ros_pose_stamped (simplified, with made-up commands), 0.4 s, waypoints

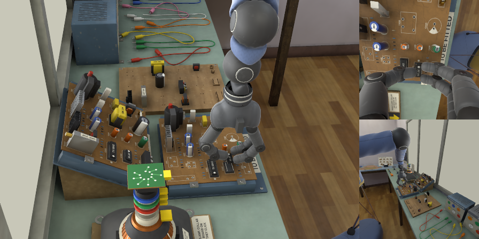R 612 144 825, 0 -1 -100, -96 -27 1, 8, tips 0 -17 159, 15 14 161, -15 14 161. Base. Camera 623 947 1591, 11 -76 -64, -99 -16 3
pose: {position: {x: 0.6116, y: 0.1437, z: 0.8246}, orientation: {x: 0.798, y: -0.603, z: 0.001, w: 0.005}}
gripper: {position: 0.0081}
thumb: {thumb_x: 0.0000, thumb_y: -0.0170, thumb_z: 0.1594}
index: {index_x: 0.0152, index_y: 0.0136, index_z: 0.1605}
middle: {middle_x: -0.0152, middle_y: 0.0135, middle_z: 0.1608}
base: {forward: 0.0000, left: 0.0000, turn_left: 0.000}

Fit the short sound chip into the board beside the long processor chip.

pose: {position: {x: 0.6111, y: 0.1487, z: 0.8144}, orientation: {x: 0.798, y: -0.603, z: -0.001, w: 0.001}}
gripper: {position: 0.0000}
thumb: {thumb_x: 0.0000, thumb_y: -0.0104, thumb_z: 0.1558}
index: {index_x: 0.0152, index_y: 0.0085, index_z: 0.1581}
middle: {middle_x: -0.0152, middle_y: 0.0084, middle_z: 0.1585}
base: {forward: 0.0000, left: 0.0001, turn_left: 0.000}
